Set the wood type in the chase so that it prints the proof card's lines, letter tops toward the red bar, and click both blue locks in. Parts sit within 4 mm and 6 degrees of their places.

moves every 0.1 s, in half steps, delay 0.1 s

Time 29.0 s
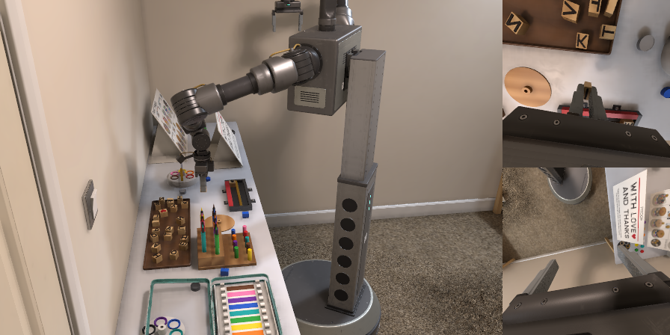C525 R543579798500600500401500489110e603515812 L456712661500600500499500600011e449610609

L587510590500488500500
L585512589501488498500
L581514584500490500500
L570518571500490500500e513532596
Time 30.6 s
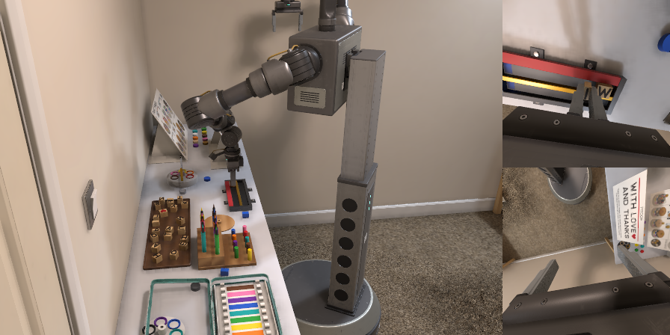C525 R542579797500600500401500489110e604515812 L480720685500600500489500599011e452624638

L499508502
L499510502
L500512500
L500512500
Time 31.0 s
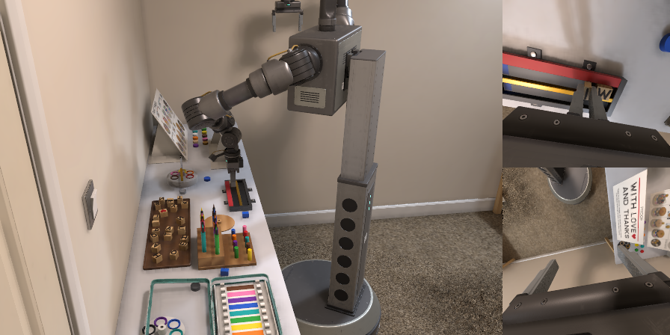C525 R543579798500600500401500489110e604515812 L479722686500600500489500599011e452625638

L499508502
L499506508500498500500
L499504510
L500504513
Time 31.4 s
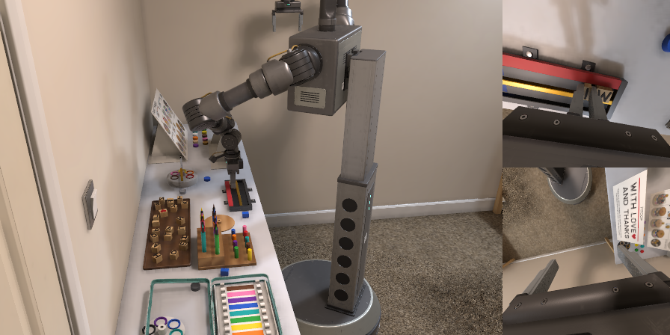C525 R543579798500600500401500489110e604515812 L479724687500600500488500599011e453626639

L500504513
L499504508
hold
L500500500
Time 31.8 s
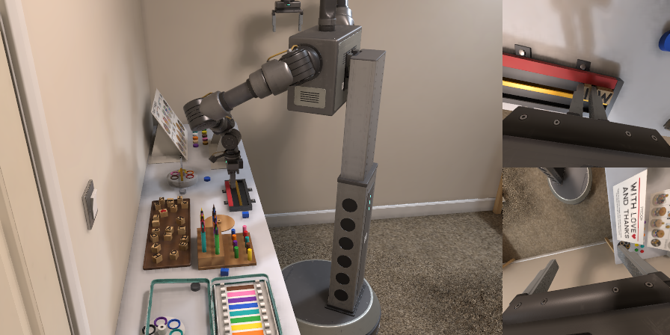C525 R543579798500600500401500489110e604515812 L479725689500600500488500599011e454627640

hold
hold
L500500500500500500510
L500500500500500500505
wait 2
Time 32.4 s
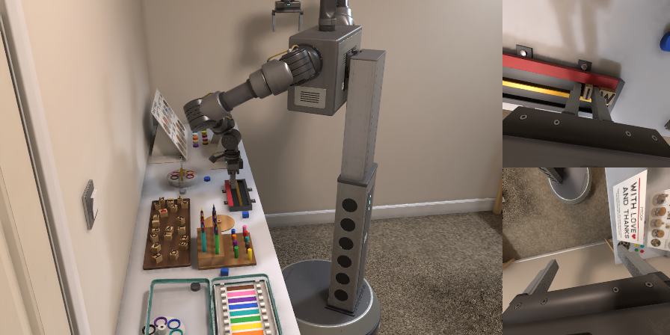C525 R543579797500600500401500489110e603515812 L479725688500600500488500599021e454627640

hold
hold
L500494500
L501484498
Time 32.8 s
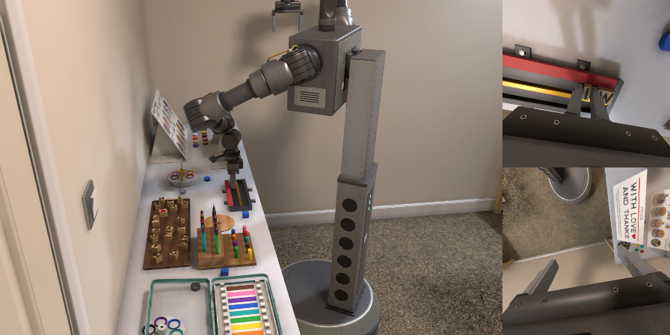C525 R543579798500600500401500489110e604515812 L479724689500600500488500599016e453627640

L499472497
L495460496500496500500
L476460489500482500500
L451470476500458500500
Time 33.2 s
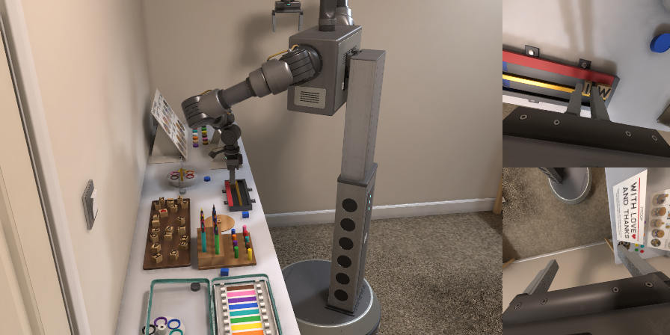C525 R543579798500600500401500489110e604515812 L477717688500600500483500599016e451622638

L430482463500440500511
L420488457500434500500
L417492454500432500500
L416494455500432500500
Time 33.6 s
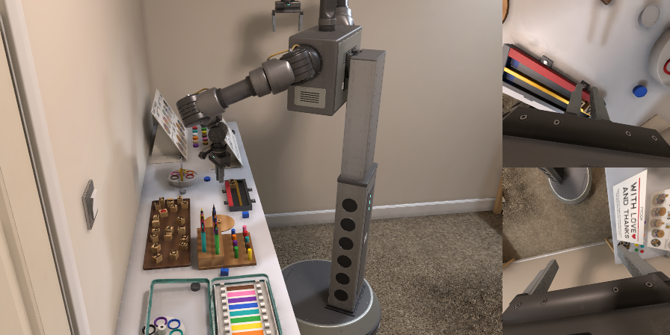C525 R542579797500600500401500489110e604515812 L462714679500600500441500581016e449619626

L417498458500432500500e497482454
L419500459500432500500
L418504456500430500500
L419506454500430500500
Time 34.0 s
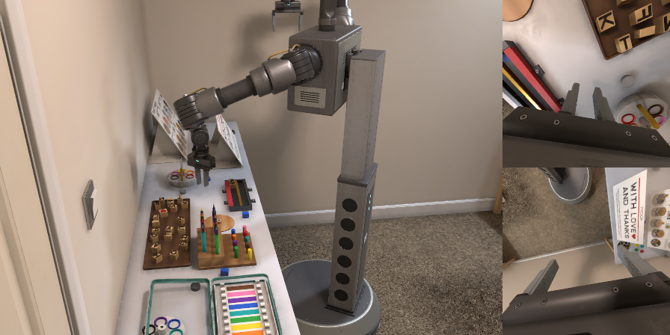C525 R543579798500600500401500489110e604515812 L444714671500600500409500543027e449616617

L420508457500434500500
L427508461499438502500
L439514468499450502500
L461520480500466500500
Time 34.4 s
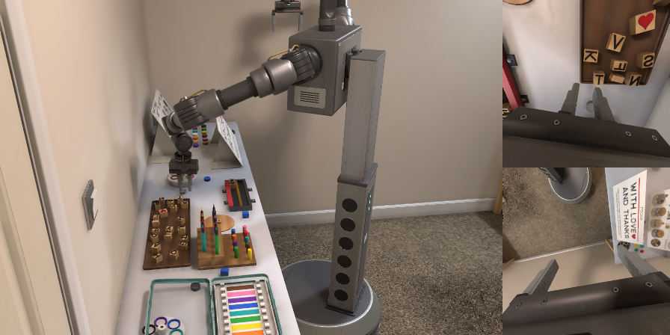C525 R542579797500600500401500489110e604515812 L429716662500600500400500500027e450617614

L479522488500482500500
L491512497
L498504499499498502500
hold
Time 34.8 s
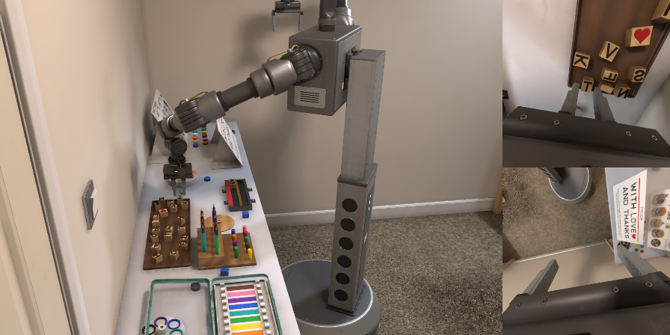C525 R542579798500600500401500489110e604515812 L426719661500600500400500491027e451619615

hold
hold
L499512497
L499524497500498500500
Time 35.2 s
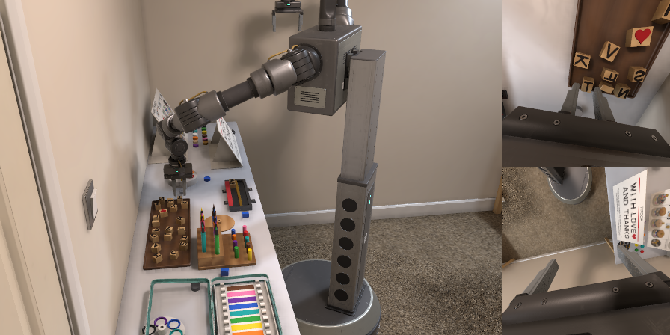C525 R543579798500600500401500489110e604515812 L426720661500600500400500491027e451619615

L501530498
L501526498
L500516500
L500508500500500500473
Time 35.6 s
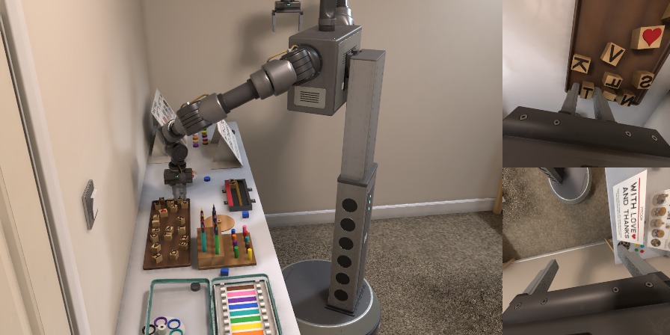C525 R542579798500600500401500489110e604515812 L426725660500600500401500490027e452622617

hold
hold
hold
L500494500
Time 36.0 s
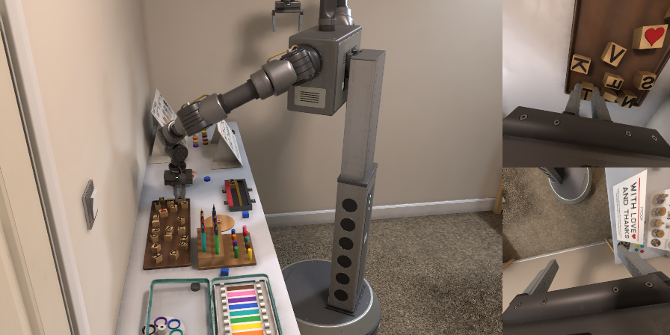C525 R543579798500600500401500489110e604515812 L426726661500600500401500490019e452622617

L500474500
L504452501500504500500
L526446509500522500500
L552452521500542500500e490468486
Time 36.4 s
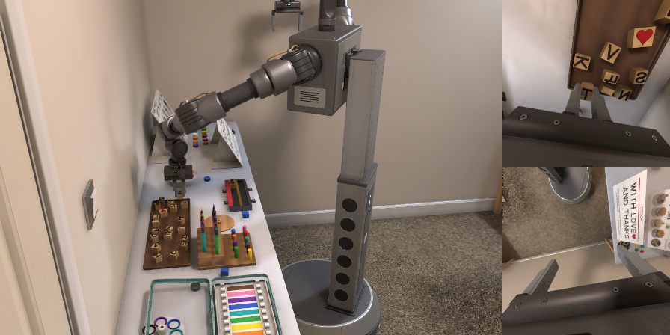C525 R542579798500600500401500489110e604515812 L428718661500600500400500496019e451618613

L574468530500560500500
L584480532499570497500
L590490534499574497500
L589496536500574500500
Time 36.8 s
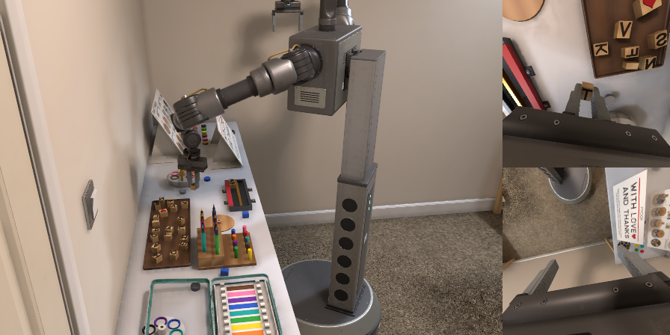C525 R543579798500600500401500489110e604515812 L445713668500600500410500543019e449615614

L589500536500574500500
L589502536501574498500
L590504534501574498500e498510548
L590508534500572500500
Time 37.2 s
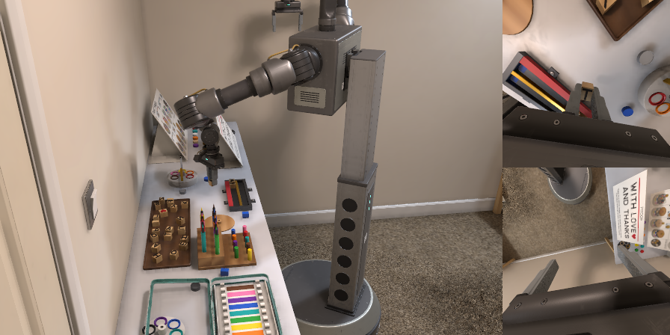C525 R543579797500600500401500489110e603515812 L464713675500600500445500583019e449618622

L585510534500570500500
L576514531500564500500
L550526520500542500500
L525536509500520500500
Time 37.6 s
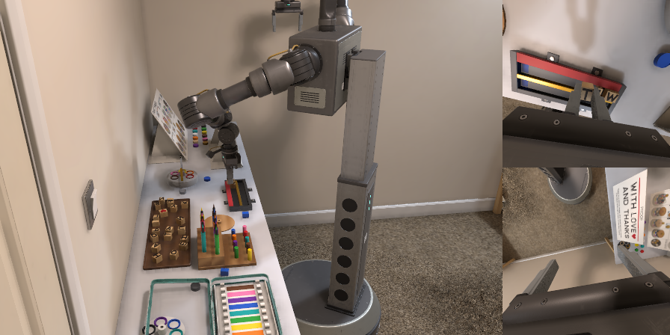C525 R543579798500600500401500489110e604515812 L479716681500600500485500599019e451623633

L508528501
L501512498
L500502500
hold
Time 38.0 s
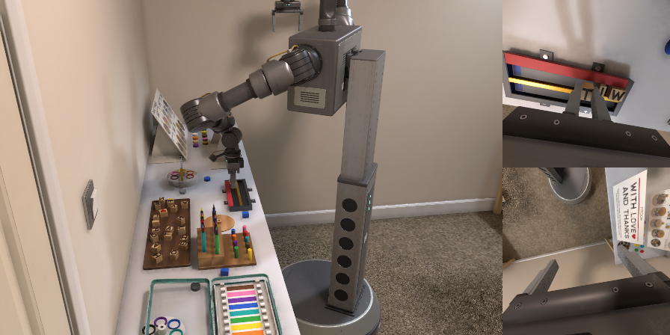C525 R542579797500600500401500489110e604515812 L480720681500600500488500599019e452625633

hold
L500500500
hold
hold
L500502500
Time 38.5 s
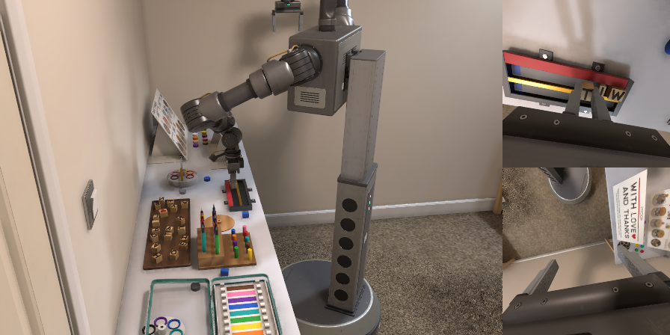C525 R542579798500600500401500489110e604515812 L480720681500600500488500599019e452625633

L500504500
L500506500
L500510500
L500512500
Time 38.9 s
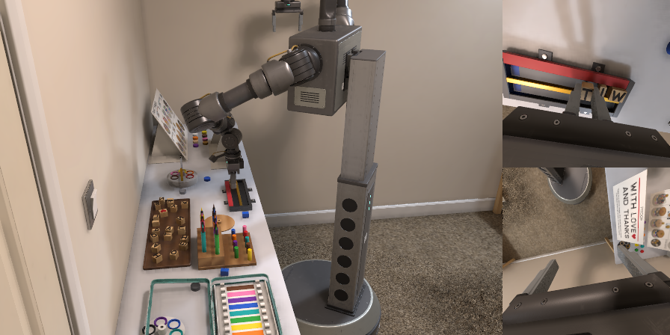C525 R543579798500600500401500489110e604515812 L480722681500600500488500599019e452626633

L500512500
L499510504
L499506508
L498504512
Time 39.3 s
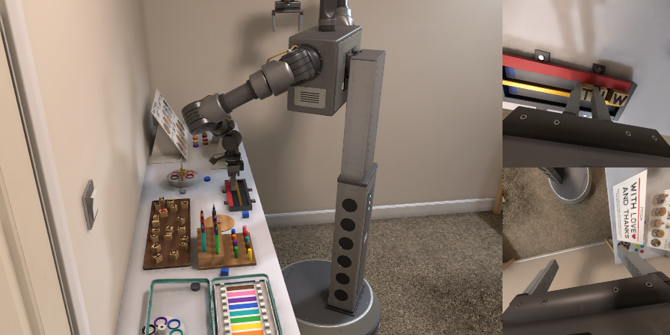C525 R542579798500600500401500489110e604515812 L480724682500600500488500599019e453627634

L498502512
L498504512
L499504508
hold
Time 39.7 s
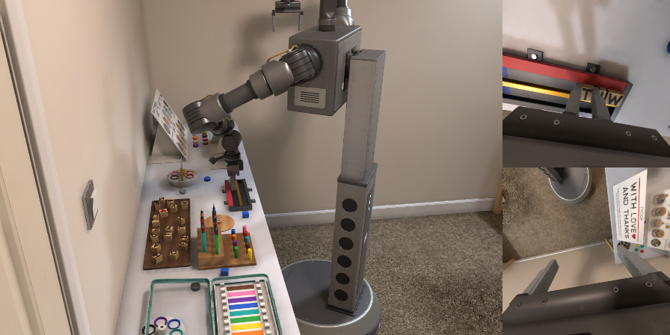C525 R543579798500600500401500489110e604515812 L479725684500600500488500599019e453628636

hold
hold
L500500500500500500510
L500500500500500500505
hold
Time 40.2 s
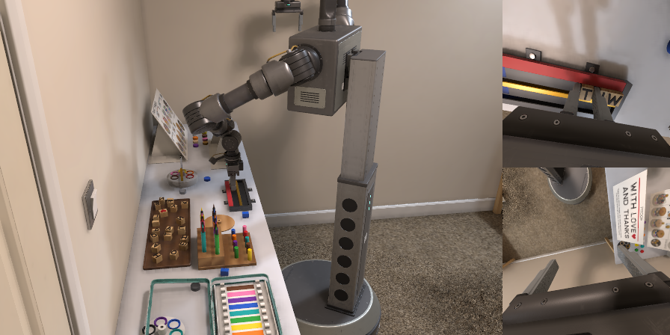C525 R543579798500600500401500489110e604515812 L479725684500600500488500599029e454628636

hold
hold
hold
L500494500
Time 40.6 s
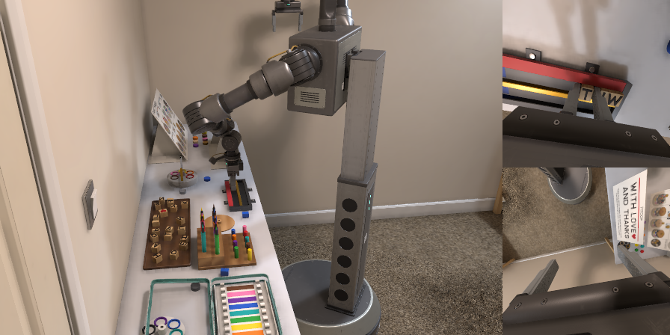C525 R542579798500600500401500489110e604515812 L479725685500600500488500599024e454628636

L501484498
L498470495
L493458489500502500500
L479460465499504497500
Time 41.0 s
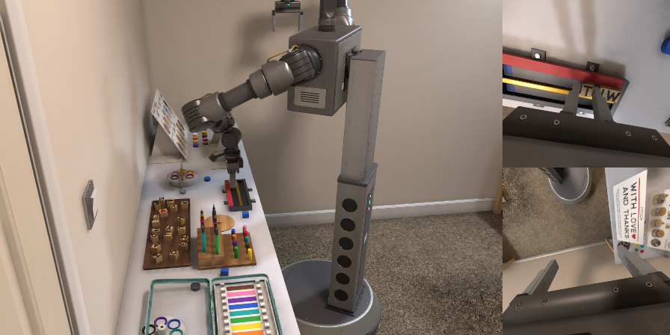C525 R543579798500600500401500489110e604515812 L479719684500600500488500599024e452625635

L458476428500508494500e484458420
L440490400501510492507
L433494389501510492500
L430496386501510492500
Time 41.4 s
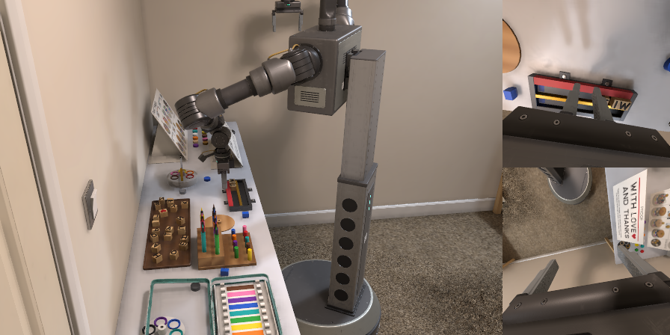C525 R542579798500600500401500489110e604515812 L468715665504600500495500600031e450616614

L431496389501512492500
L433496389500512494500
L435494390500510494500
L439496389500510494500
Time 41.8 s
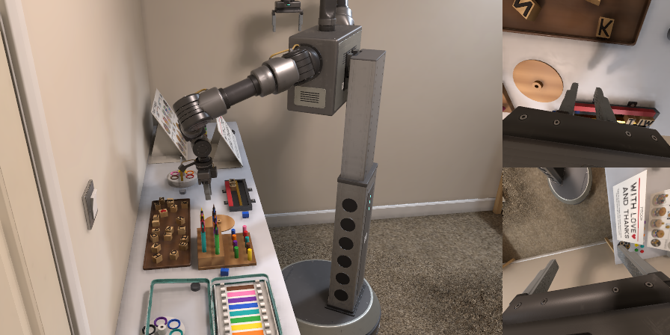C525 R543579798500600500401500489110e604515812 L453715642510600500503500600031e454609593

L444498389500510494500e517468447
L451500387498510493500e516470455
L460500390498510493500e519480458
L473502391498510493500
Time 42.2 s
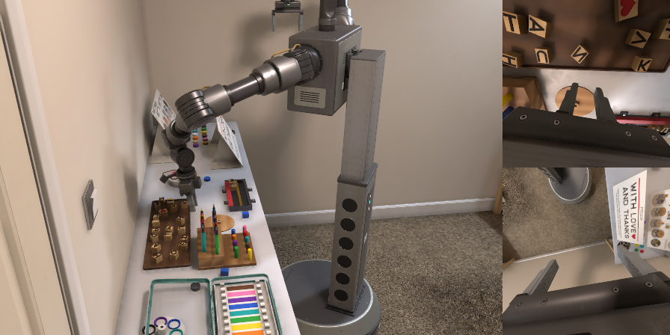C525 R542579797500600500401500489110e604515812 L443714619515599499510500599031e457604583

L481502391499510496500
L489504394499510496500
L495506394498508495500
L499512413498506495500
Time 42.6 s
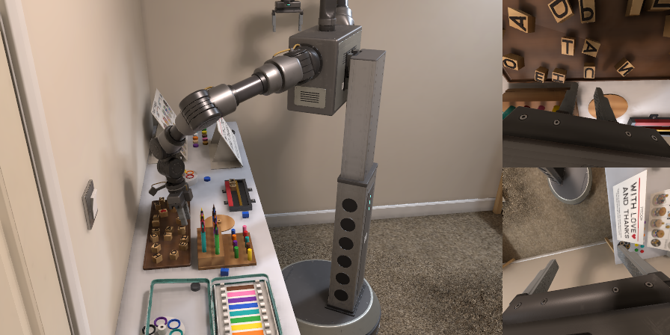C525 R543579797500600500401500489110e604515812 L440715597519598497517500599031e462602575

L501520437499506497500
L500522464
hold
L500504500
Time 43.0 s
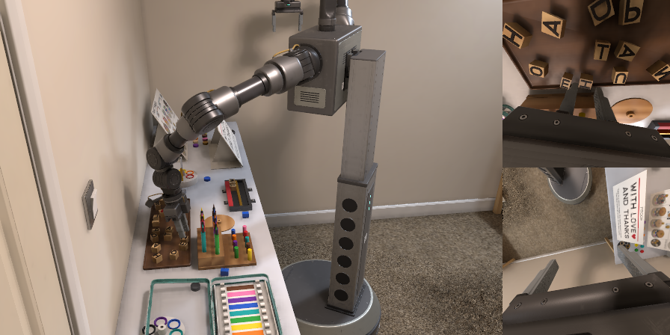C525 R542579798500600500401500489110e604515812 L440719588520598496519500598031e463604574

L499500502
hold
hold
L500508500
L500518500
